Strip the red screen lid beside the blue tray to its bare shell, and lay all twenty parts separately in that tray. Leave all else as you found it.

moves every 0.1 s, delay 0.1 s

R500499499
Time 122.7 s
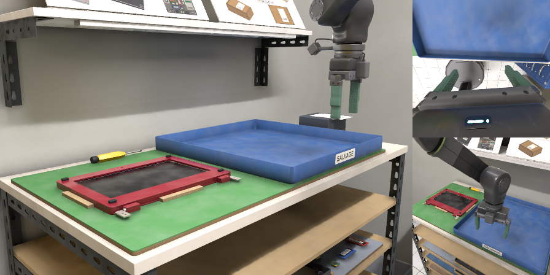C512 R580533482500600500561500579110e590409418

B503504506
B509515520
B517529538
B523540551
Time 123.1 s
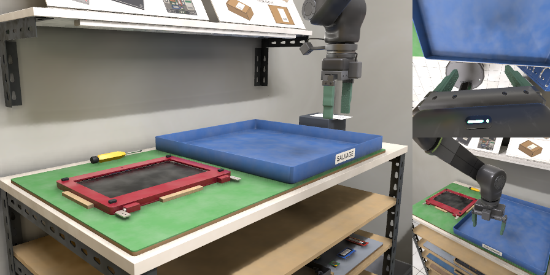C512 R566533477500600500557501582110e580409413

B525543555
B523540551
B518530540
B510517523
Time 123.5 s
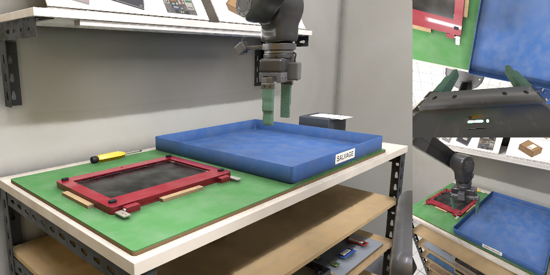C512 R530533458500600500543500590110e555409398

hold
hold
hold
hold
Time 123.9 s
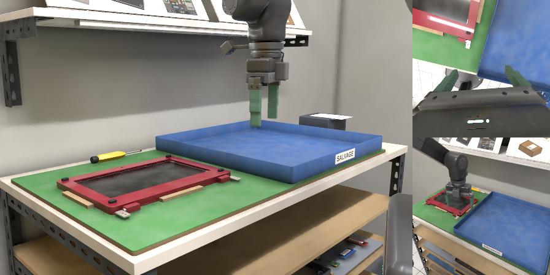C512 R529533457500600500542500591110e553409397

hold
hold
hold
R491505499500504500482
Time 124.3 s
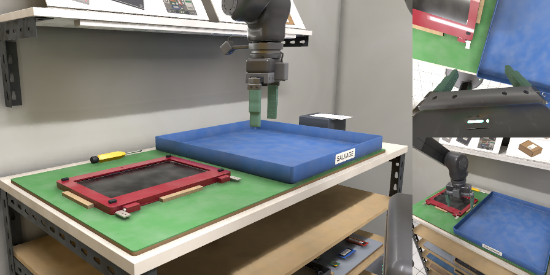C512 R529533457500600500542500591110e553409397

R480512500500509500460
R469520501500514500460
R462524501501517500460
R463527500501517500460
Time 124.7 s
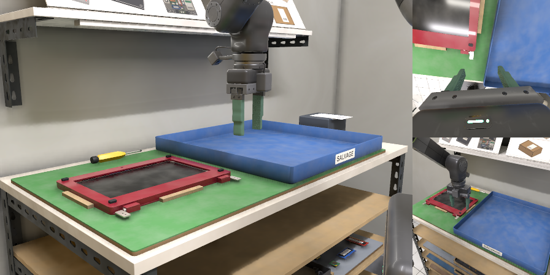C512 R516542458501600500559500581070e543414402

R469527500500514501460
R480523500500509501460
R490518499500505501479
R497510499
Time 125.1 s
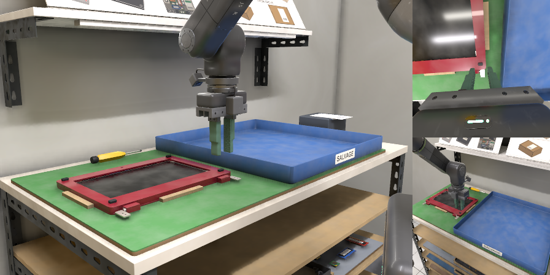C512 R506552458500600500571500570026e534422407

hold
hold
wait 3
R501499498
hold
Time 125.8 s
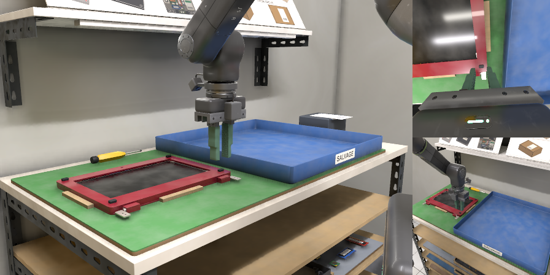C512 R506553458500600500571500570026e534422407

hold
R501499499
hold
R501500499
R501506499
R501513500
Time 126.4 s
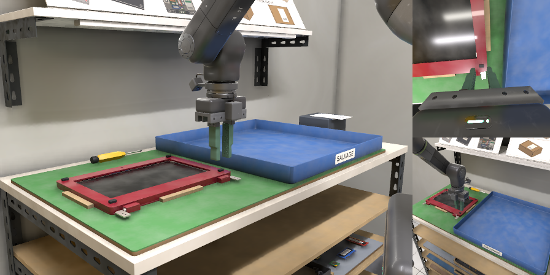C512 R506554458500600500571500570026e533423408

R500515500
R500512500
R501507499
R501502499
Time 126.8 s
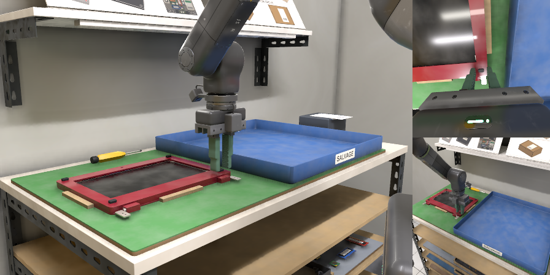C512 R506560458500600500571500570026e531426410

hold
R500500499501500500474
hold
hold
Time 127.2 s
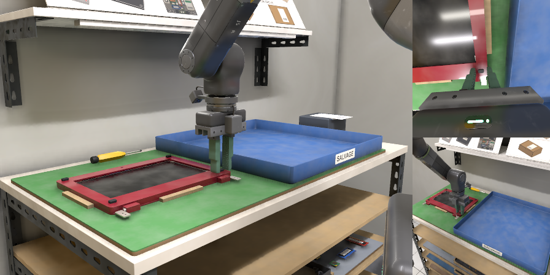C512 R506560458500600501571500570026e530426410

hold
hold
hold
hold
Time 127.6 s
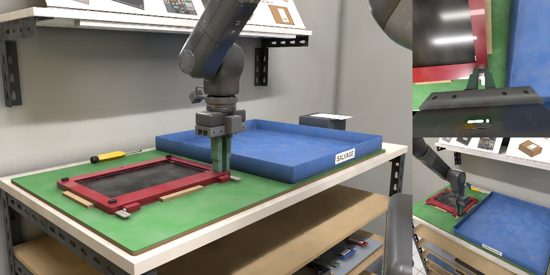C512 R506560458500600500571500570013e530426410

hold
R501497499
R501494499
R501491499
R500490499
R500493499
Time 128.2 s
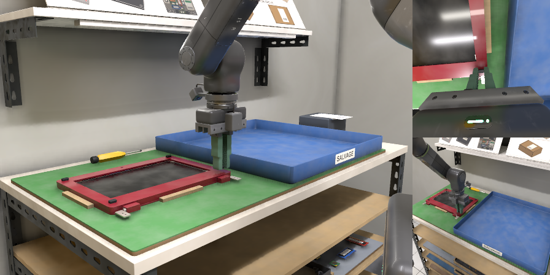C512 R506558458500600501571500570013e532424409

hold
hold
R508492503
R517486507
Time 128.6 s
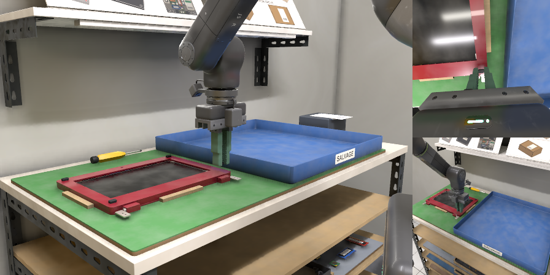C512 R506556458500600500571500570013e533423408

R528484513
R535487517
R541494520
R544502522500500499500
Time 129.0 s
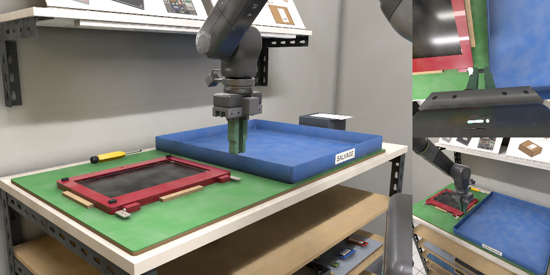C512 R520550465499600500571500570013e543420411

R545510523
R543514521
R537517518
R529518514
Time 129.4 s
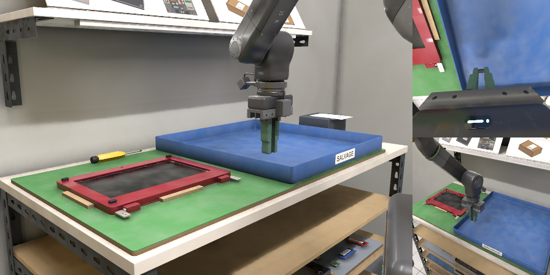C512 R539555475500600500571500570013e550424421

R517516508
R507512502
R501507500
R500503499500500500510
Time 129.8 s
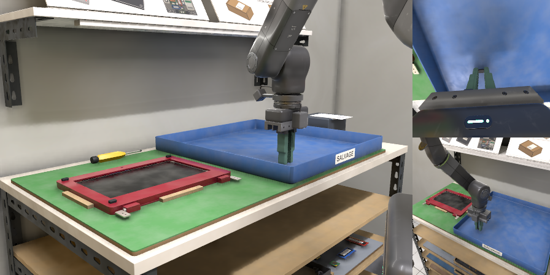C512 R545562478500600500571500570013e551427426

hold
hold
hold
hold
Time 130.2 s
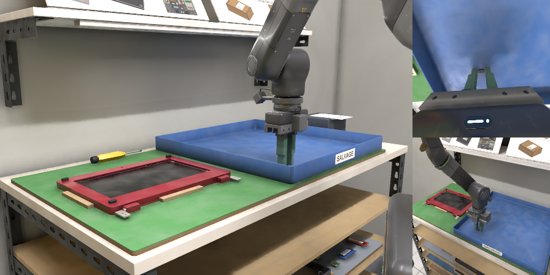C512 R545563478500600500571500570023e551427426

hold
R499493498
R497487497
R491483491
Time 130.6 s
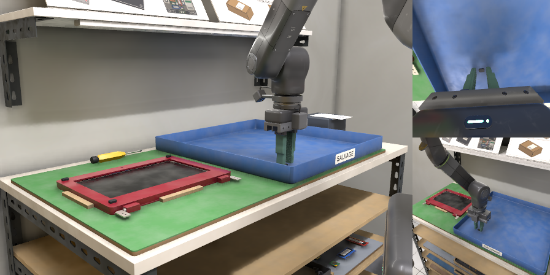C512 R544560478500600500571500570023e551426424

R483482484
R474482478
R469484474
R464487470
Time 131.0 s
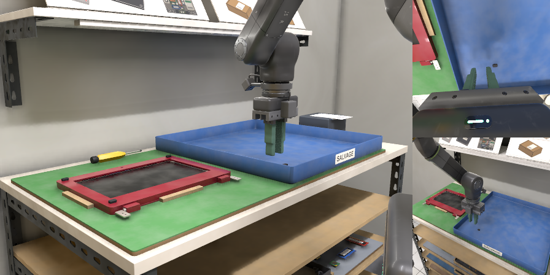C512 R534553469500600500571500570023e547420415

R461490468
R460493467
R459495466500500501503
R459498466
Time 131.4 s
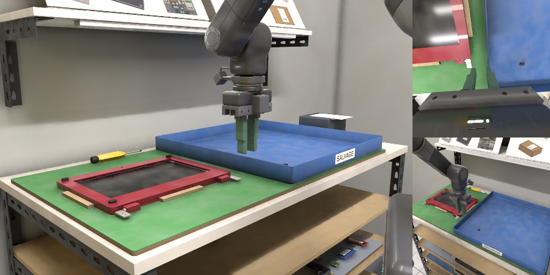C512 R515549455500600501571499570023e540417404

R459499466
R459501466
R459502466
R459503467
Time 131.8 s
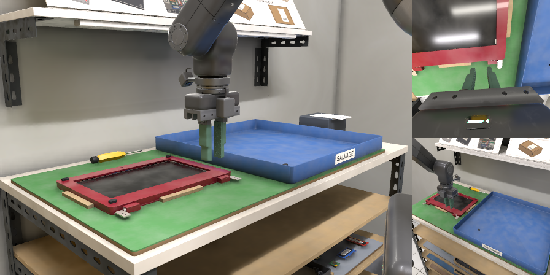C512 R497550440500600501571499570026e531418395

R459504467
R459505467
R460505467
R461506468
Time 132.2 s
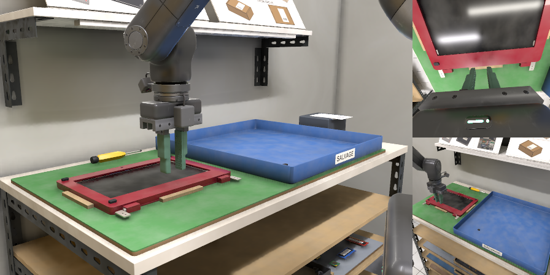C512 R478552426500600501571499570026e521421387

R462506470
R466506473
R471506476
R478506482
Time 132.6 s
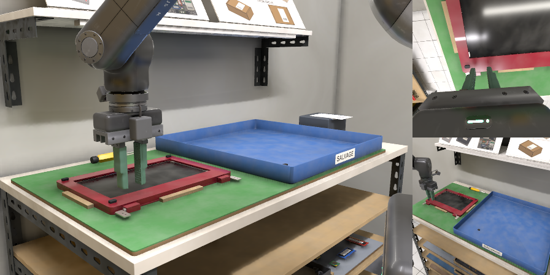C512 R462556414500600501571499570026e512426380

R485504488
R493502494
hold
hold
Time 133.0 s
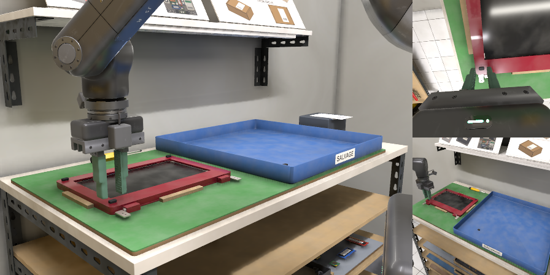C512 R458557410500600500571500570026e509428379

hold
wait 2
R501500501
hold
hold
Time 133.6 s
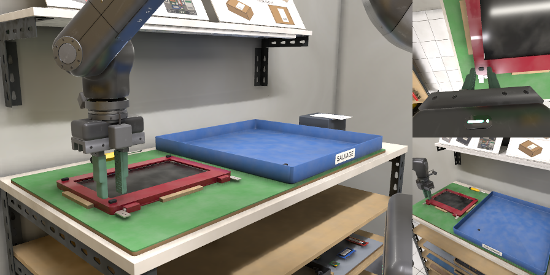C512 R458557411500600500571500570026e509428379

hold
R501504500
R501509499
R501508499
R501503500
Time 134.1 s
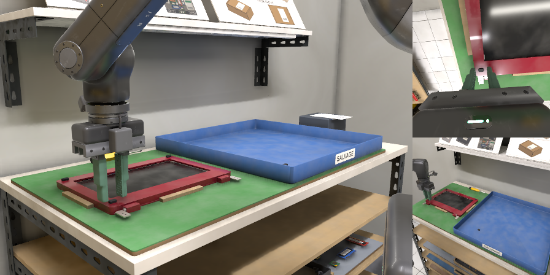C512 R458560411500600500571500570026e508429379

R501500500500500500500
R501499500500500500474
hold
hold
hold
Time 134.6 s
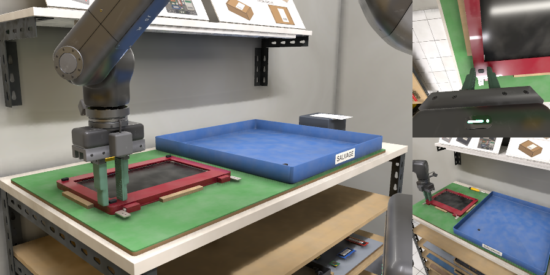C512 R458560411500600500571500570024e508430379

hold
hold
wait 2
R501497500
R501495500
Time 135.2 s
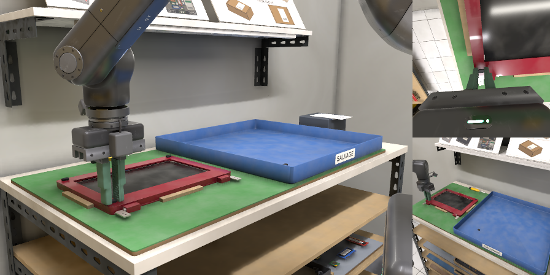C512 R458560411500600500571500570013e508429379

R501492500
R501490500
hold
hold
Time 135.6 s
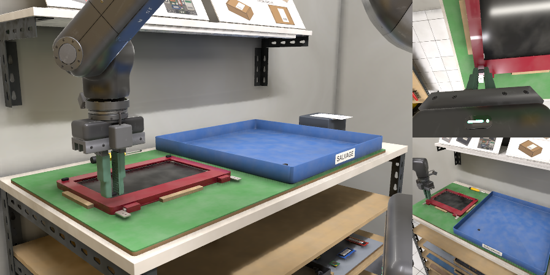C512 R458557411500600500571500570013e510428379

R500499499
hold
R501499500
hold
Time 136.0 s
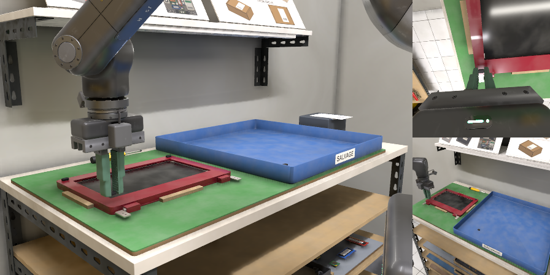C512 R458557411500600500571500570013e510428379

R504498503
R510496508
R518494516
R526492523
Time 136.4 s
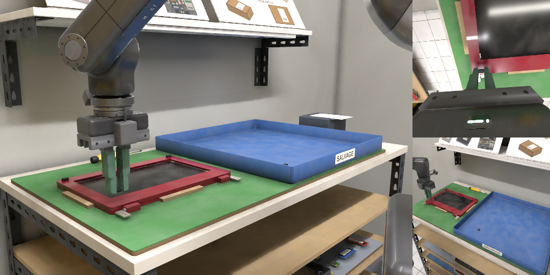C512 R462555414500600500571500570013e512426381

R533490528
R537489532
R539490534
R540490534
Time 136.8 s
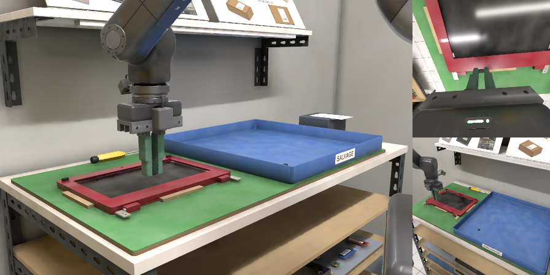C512 R478551428499600500571500570013e522421388

R540490534
R540491535
R540493535
R540494534
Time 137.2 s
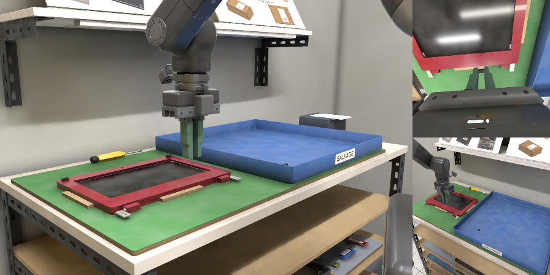C512 R496547444499600500571500570013e532418396

R540495534
R540497535
R539500534
R538503532
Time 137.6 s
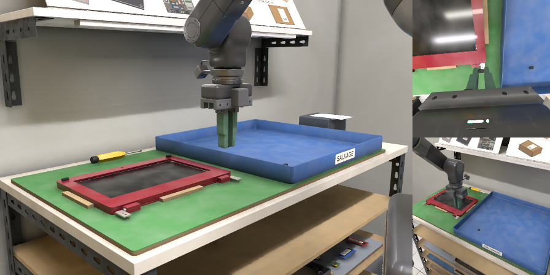C512 R513546459499600500571500570013e540417405

R535508528
R530514523
R522520517
R514525509
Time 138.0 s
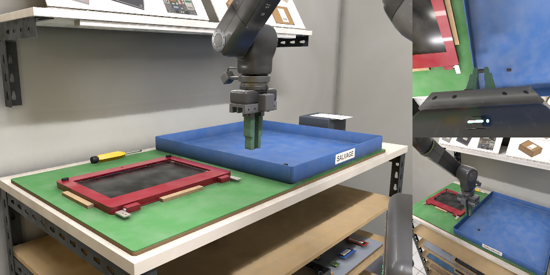C512 R527553470500600500571500570013e544422415

R506525503
R502521499
R500513497
R500506498
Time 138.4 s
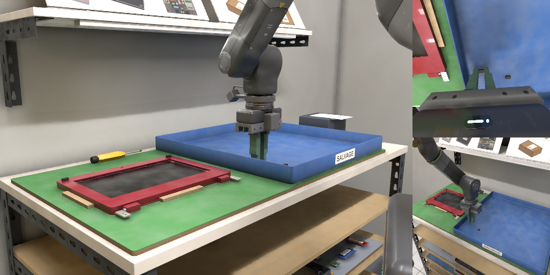C512 R528562471500600500571500570013e541427420

R500502498500500500510
hold
R500499499
hold
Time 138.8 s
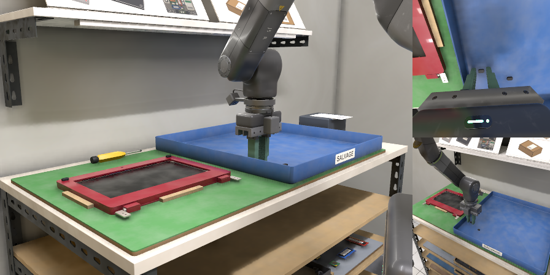C512 R528563471500600500571500570023e541427421

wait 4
R500499498
hold
hold
hold
R500491500
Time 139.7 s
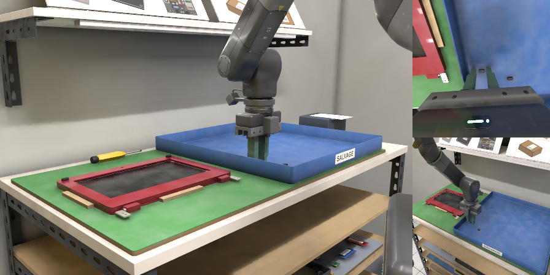C512 R528563471500600500571500570023e541427420

R498482502
R490476509501500501500
R480475517502500502500
R468478521503500503500
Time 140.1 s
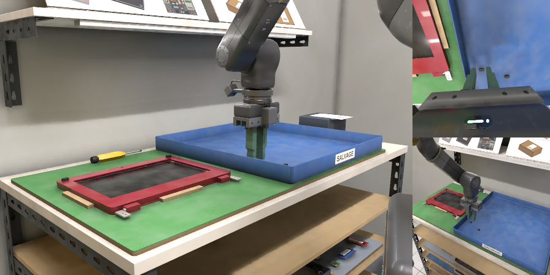C512 R524555474499600501571500570023e542424417

R458484520504500503503
R452491516504500504500
R450497514504500504500
R450503512504500504500
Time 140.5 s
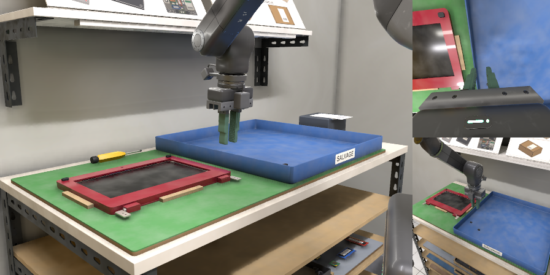C512 R505549483494600506571500570026e535428417

R450506511504500505500
R452510510505500505500
R455513509505500504500
R463512507503500504500
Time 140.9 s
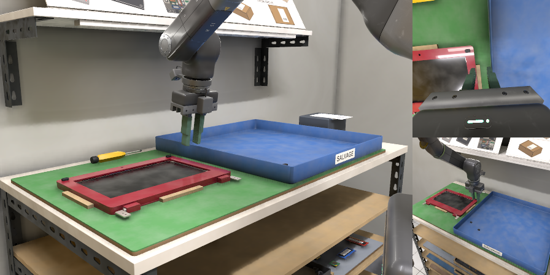C512 R483553488488598513571499570026e524437419

R474510505502500503500
R488505502502500502500
R497501500
hold
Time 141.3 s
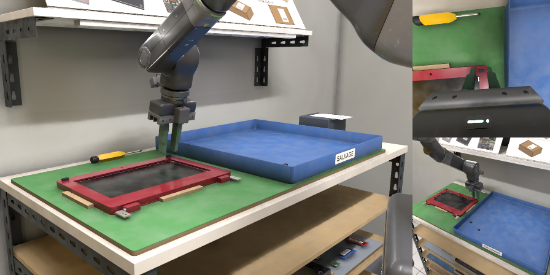C512 R474557491485598516571500570026e521441420

hold
hold
R500503499
R500507500
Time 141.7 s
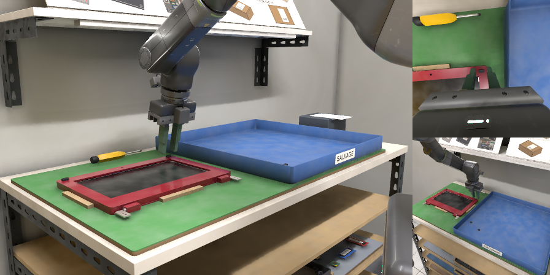C512 R474558491485598516571500570026e520442420

R500506500
R500502499
hold
R501499499500500500474
R501499499
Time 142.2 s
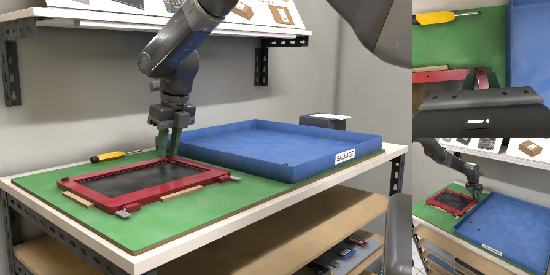C512 R474560491485598516571500570026e520443421

hold
hold
hold
hold
hold
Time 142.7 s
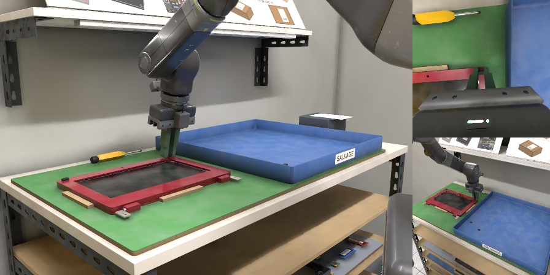C512 R474560491485598516571500570013e520443421

hold
R500496499
R500494499
R500493499
R501494499
R501495499
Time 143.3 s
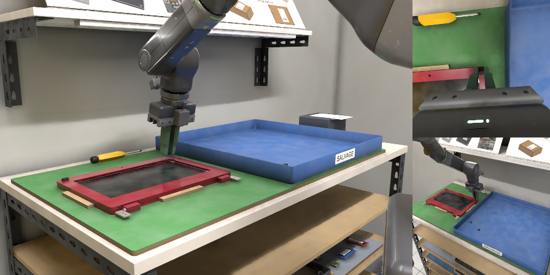C512 R473558491485598516571500570013e520442420

hold
hold
hold
R510494498
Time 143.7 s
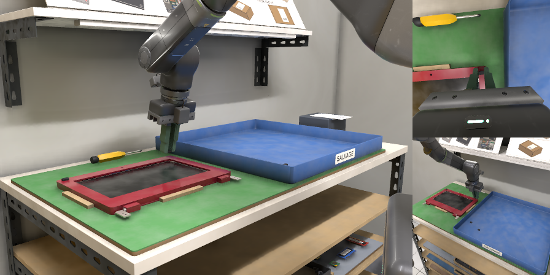C512 R474557491485598516571500570013e521441420

R522488497
R535483496
R544483495
R549486494
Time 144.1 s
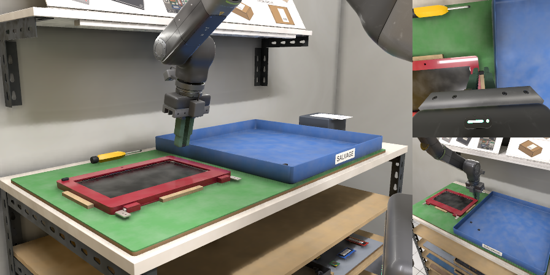C512 R488551490484597516571500570013e529432418

R551492493
R549500491
R545508489
R537518487
